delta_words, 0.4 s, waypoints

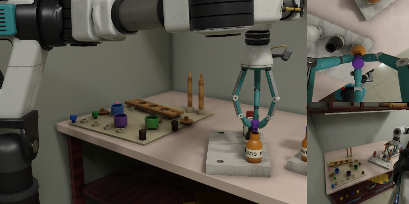R 253 334 1011, 1 100 0, -30 0 -95, 19, tips 0 -15 199, 14 8 199, -14 8 199. Base. Camera 467, -1 26 97, 100 3 0

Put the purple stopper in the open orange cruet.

R down 12 close 15t500513496i481489492m516491493
